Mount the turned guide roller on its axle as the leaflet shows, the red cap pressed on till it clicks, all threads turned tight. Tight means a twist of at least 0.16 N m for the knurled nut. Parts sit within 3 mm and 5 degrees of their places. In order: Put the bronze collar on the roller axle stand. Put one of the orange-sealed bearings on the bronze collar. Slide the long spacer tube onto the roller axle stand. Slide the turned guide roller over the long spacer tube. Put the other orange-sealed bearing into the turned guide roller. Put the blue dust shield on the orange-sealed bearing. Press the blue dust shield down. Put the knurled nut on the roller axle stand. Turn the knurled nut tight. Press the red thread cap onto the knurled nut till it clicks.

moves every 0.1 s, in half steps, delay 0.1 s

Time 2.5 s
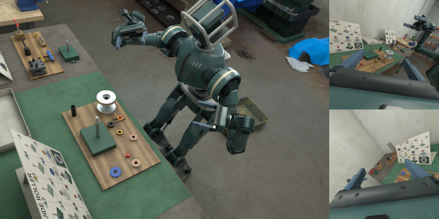C546 R487663496495507400409541508110e465717591 L564697440404507526525494597110e635762450

hold
R500496500 L500496500
R500484500e500486500 L500486500e500486500
R500470500e501470502 L500470500e499470503
R500460500e501458502 L500458500e500458500
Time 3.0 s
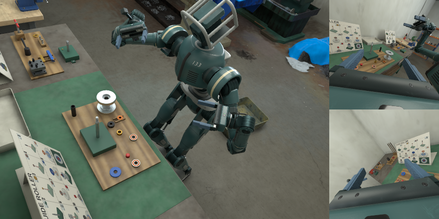C546 R487659495495507400409542508110e465713591 L563693440404507526525494597110e635758449

R500452500e498454497 L500450500e502452495
R500448500e499450494 L500448500e502450492
R500454500e499454498 L500456500e501456497
R500460500e501460502 L500462500e498462501
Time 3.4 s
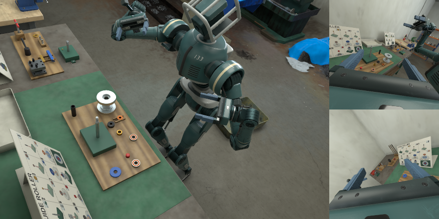C546 R487649495495507400409541508110e465703590 L564682440404507526525494597110e635748448

R500458500e500460500 L500460500e500460500
R500460500e500460500 L500460500e500460500
R500462500e500462500 L500460500e500460500
R500462500e500462500 L500460500e500462500
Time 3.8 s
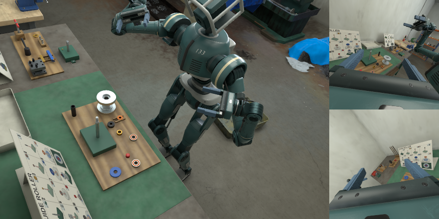C546 R487640495495507400409541508110e465694590 L564673440404507526525494597110e635739448

R500460500e500460500 L500462500e500462500
R500466500e501464502 L500466500e500466504
R500476500e502472508 L500476500e498472513
hold
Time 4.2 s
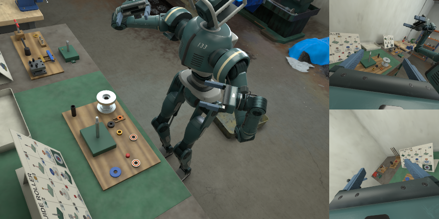C546 R487632495495507400409541508110e465686591 L564666440404507526525494597110e635731449

hold
R500500500
hold
hold
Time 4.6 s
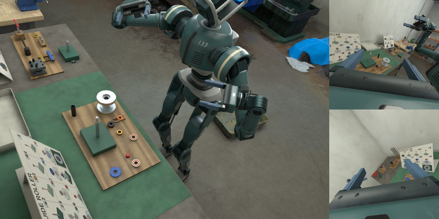C546 R487632496495507400409541508110e465686591 L563666440404507526525494597110e635731450

hold
L500498500 B502503500
B505509500
B508517500
B511522500
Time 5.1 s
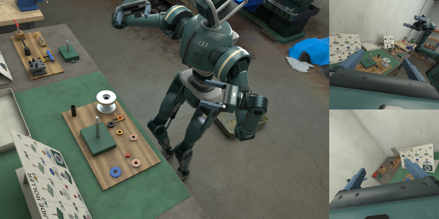C546 R488632493495507400409542508110e466686587 L564666437404507526525494597110e635731445

B514527500
B516530500
B516533500
B517534500
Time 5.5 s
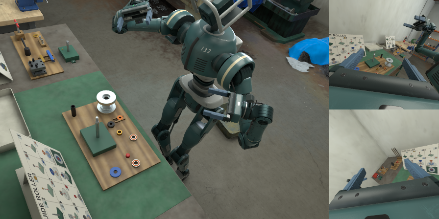C546 R490632479495507400409542508110e468686573 L566666423404507526525494597110e638731431

B517534500
B516532500
B515528500
B513524500
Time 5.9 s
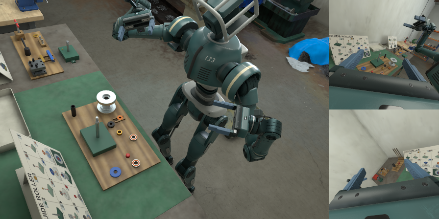C546 R493632463495507400409541508110e471686557 L569666407404507526525494597110e641731415

B510519500
B506513500
B503506500
hold
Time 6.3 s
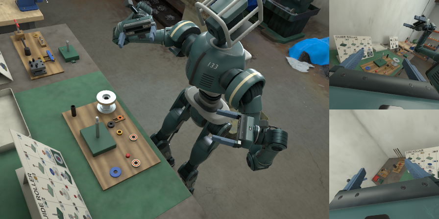C546 R495632454495507400409541508110e472686550 L571666398404507526525494597110e642731409

hold
hold
hold
hold
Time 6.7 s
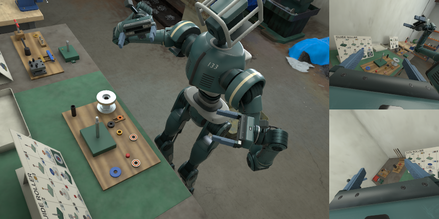C546 R494632455495507400409541508110e472686551 L570666399404507526525494597110e642731409

hold
R500502500500500500460
R500512500503500501460
R498528501505500502460
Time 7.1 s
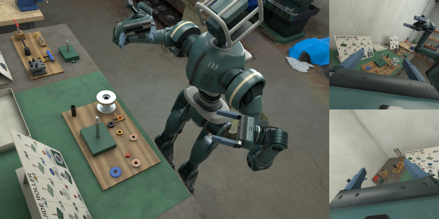C546 R494633455495508400409541508098e472686551 L571666399404507526525494597110e642731409

R495556503509498504460
R492580502513498507460
R490596503516498507466
R490604503517498509500
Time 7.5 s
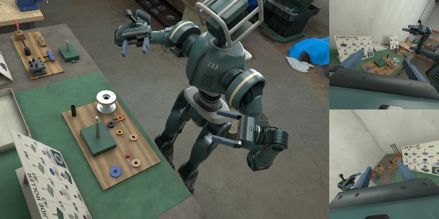C546 R493650455495517401407536511062e475694558 L571666399404507526525494597110e642731409

R493608504518498508500
R493610504518498508500
R490608503518500508500
R490608503518500508500
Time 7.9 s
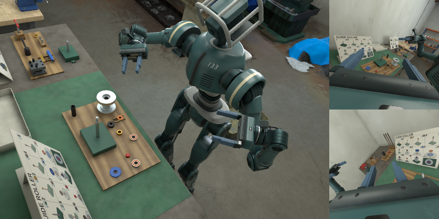C546 R491673456495529404405529514046e479701568 L571666399404507526525494597110e642731409

R489608504518498508500e520516537
R490608506518498508500e519512535
R490608506518498508500
R491608505518498508500
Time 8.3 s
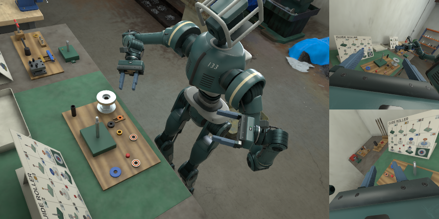C546 R489697457494541409403521516046e484705575 L571666399404507526525494597110e642731409

R490608506518498508500
R490606506517498509500
R490606506518498508500
R491608505518498508500
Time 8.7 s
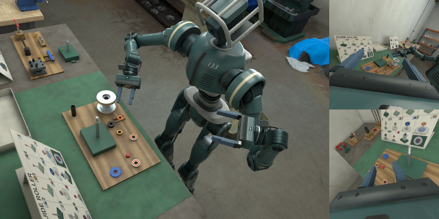C546 R487721458493553415402512516046e488710578 L571666399404507526525494597110e642731409

R491608505518500508500e512520498
R490604506518500508500
R490598506517498509500
R492588507516498507500
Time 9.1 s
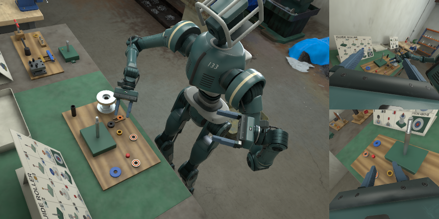C546 R485744459490563423401503516046e491715577 L571666399404507526525494597110e642731409

R496562505512500505500
R497540502
R497518502503500501500
hold
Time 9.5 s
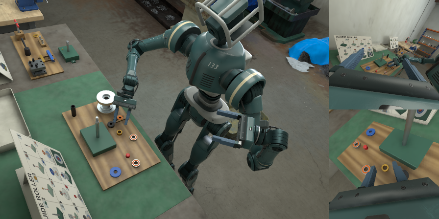C546 R484754460488567426401500516046e492718576 L571666399404507526525494597110e642731409

hold
hold
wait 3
R502508495
R500520488
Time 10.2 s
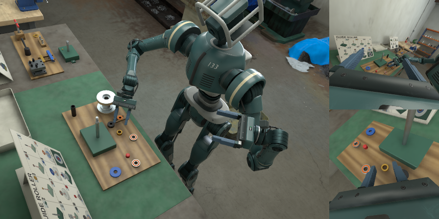C546 R484755460488567427401500516046e492718575 L571666399404507526525494597110e642731409

R500534479
R500542475
R501538481
R500532488
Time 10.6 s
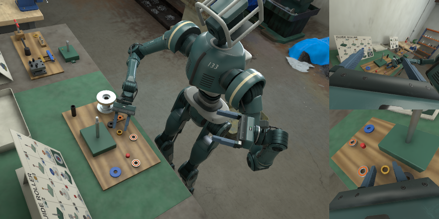C546 R484762455489567427401500516046e494723571 L570666399404507526525494597110e642731409

R500526496
R501522497
R500512500
hold
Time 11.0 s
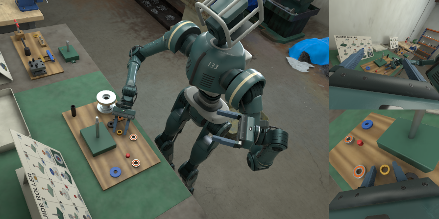C546 R484767454489567426401500516046e495725570 L571666399404507526525494597110e642731409

hold
R500498500501500502460
R500500500501500502460
R499500498500500500460
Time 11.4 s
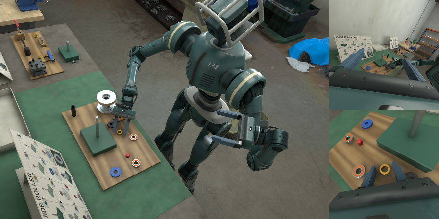C546 R484767454488567427401499516037e495725570 L571666399404507526525494597110e642731409

R500500500499500498463
hold
hold
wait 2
R500488500
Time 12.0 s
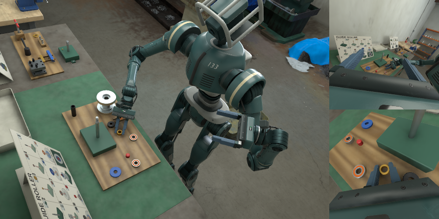C546 R484767454488567426401500516026e495725570 L571666399404507526525494597110e642731409

R499474498e488490500
R495454498e481482499
R490436499e478476498
R478418494e473470492
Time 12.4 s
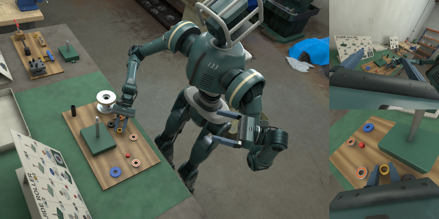C546 R483760454488567427401500516026e492721570 L570666399404507526525494597110e642731409

R467414491e470466487
R456416488e468464483
R449418487e468464479
R447420486500502500500e471466477
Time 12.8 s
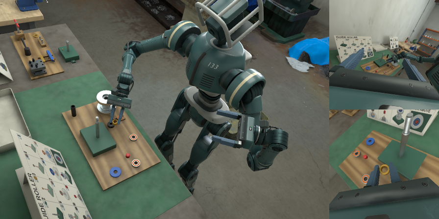C546 R475741452488567427401500516026e485714566 L571666399404507526525494597110e642731409

R449422487
R452428488
R459438488
R470454491
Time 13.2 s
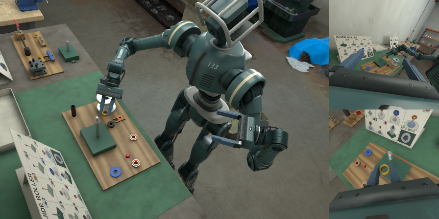C546 R464725449488567427401500516026e480707561 L571666399404507526525494597110e642731409

R482472496
R492488498
hold
R500500500
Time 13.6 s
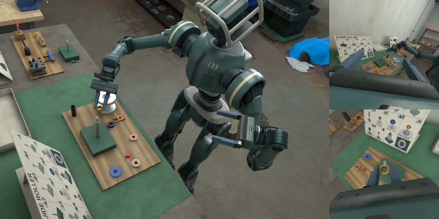C546 R461720448488567427401500516026e479705559 L571666399404507526525494597110e642731409

hold
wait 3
R498502488
R496504477
R495506471
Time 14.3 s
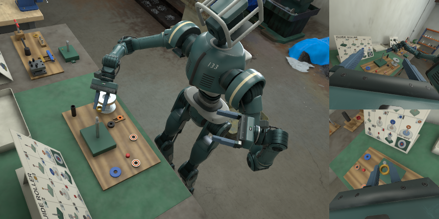C546 R461720447488567427401500516026e479706557 L571666399404507526525494597110e642731409

R493506472
R495506478
R498506485
R498510492
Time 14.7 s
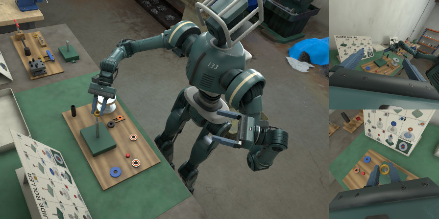C546 R459721441488567427401500516026e479707552 L570666399404507526525494597110e642731409

R498514497
R500524500
R500532500
R500536500
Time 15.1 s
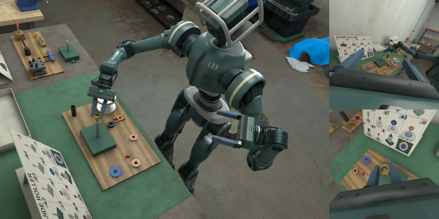C546 R459726441488567427401500516026e480709552 L571666399404507526525494597110e642731409

R500534500
R500532500
R500532500
R500544500
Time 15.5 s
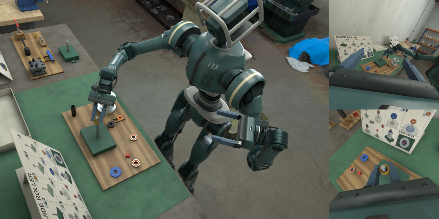C546 R459733440488567427401500516026e481711553 L571666399404507526525494597110e642731409

R500556500
R500562500
R498562501
R498560501
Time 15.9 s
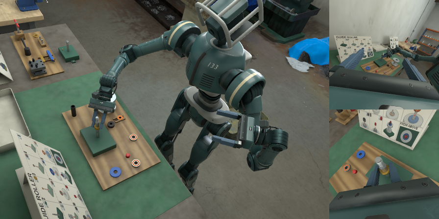C546 R459745440488567427401500516026e484716553 L571666399404507526525494597110e642731409

R500558500
R500548500
R498536501
R498522501
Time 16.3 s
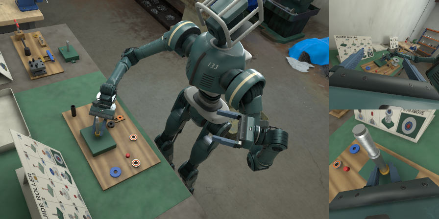C546 R459757440488567427401500516026e487720553 L570666399404507526525494597110e642731409

R500516500
hold
hold
hold
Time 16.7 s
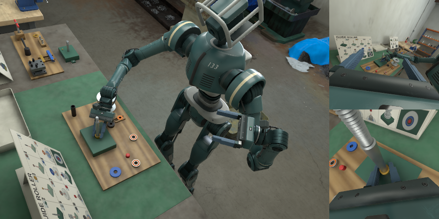C546 R459760440488567427401500517026e487720553 L571666399404507526525494597110e642731409

R498502501500500500516
hold
R500500500
hold
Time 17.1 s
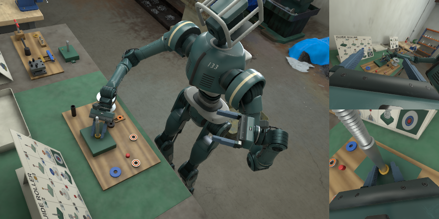C546 R459760441488567427401500517042e487720553 L570666399404507526525494597110e642731409

hold
hold
R501492506
R504482519
R509468536
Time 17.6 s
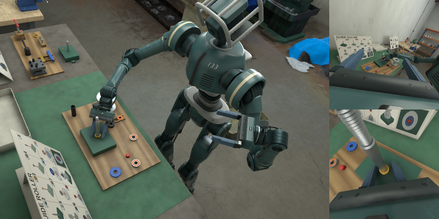C546 R459759442488567427401500517042e487720555 L570666399404507526525494597110e642731409

R516458549500498500500
R540464547500494500500
R568478540500490500516
R586498523500488500500
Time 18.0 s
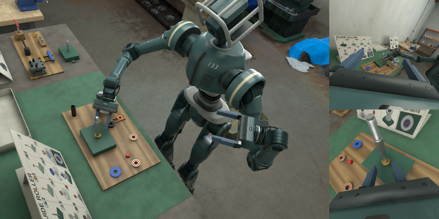C546 R466751451490567426401500514042e487716567 L570666399404507526525494597110e642731409

R595514507500486500500
R598522498502484499500
R598522498502484499500e513516502
R589520499500486500500
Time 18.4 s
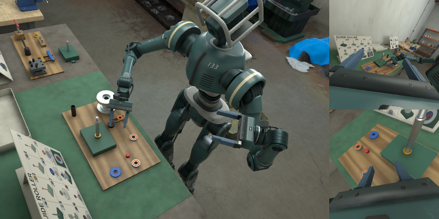C546 R487754453497567426400500503058e491720569 L571666399404507526525494597110e642731409

R575518499500488500500
R555514499500492500500
R534508499499496498500
hold
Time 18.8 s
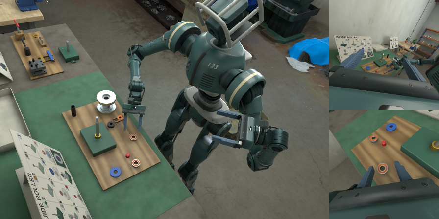C546 R502757453503567426400499496058e494724569 L571666399404507526525494597110e642731409

R503500501
R500500500
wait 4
R501512493
R499524487
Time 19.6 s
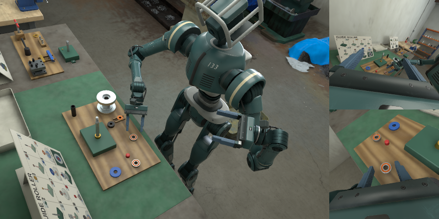C546 R503758453503567426400500495058e494724568 L571666399404507526525494597110e642731409

R501532481500498500500
R501536481
R500532488
R500526496
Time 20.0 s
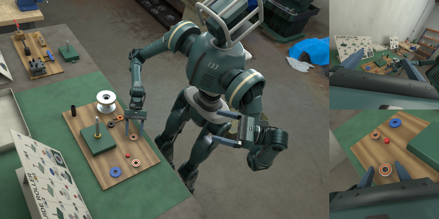C546 R503765449504567426400500494058e496727565 L571666399404507526525494597110e642731409

R500514500
hold
hold
R500500500500500500460
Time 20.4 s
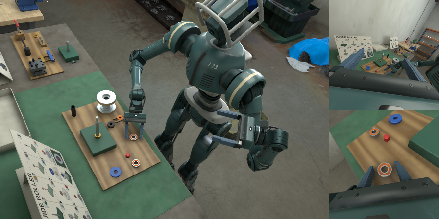C546 R503767449504567426400500494058e496728565 L571666399404507526525494597110e642731409

R500500500500500500460
R500500500500500500460
R500500500500500500460
R500500500500500500460
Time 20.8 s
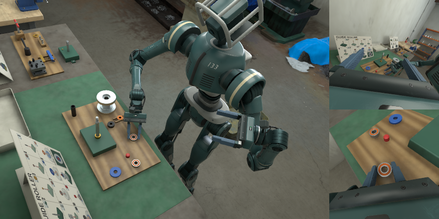C546 R503767449504567426400500494039e496728565 L571666399404507526525494597110e642731409

hold
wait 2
R500490500
R499476498
R493452499
